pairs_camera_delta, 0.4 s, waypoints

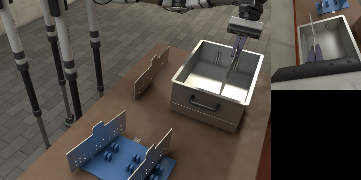R 353 -128 895, -33 94 3, -87 -32 37, 3. Base. Camera 688, 1 -77 -63

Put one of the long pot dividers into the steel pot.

position x=+0 y=+26 z=+22 rotation rx=-0.8 ry=-0.4 rz=+0.4 grip=-3 | base forward=+0 left=+0 turn_left=+0.0
